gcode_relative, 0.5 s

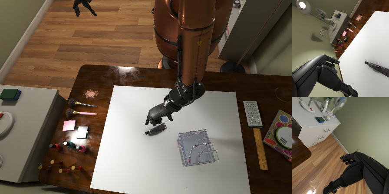R 545 98 304, 0 0 -100, 100 0 0, 81, tips 13 -10 103, 18 89 104, 3 90 105, -11 90 102. L 109 614 217, -7 25 -96, -96 -28 0, 61, tips 13 10 103, 13 -89 104, 5 -37 62, -8 -33 55. Camera 81 797 817, 14 -43 -89, -99 -14 -9

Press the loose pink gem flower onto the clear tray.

M2
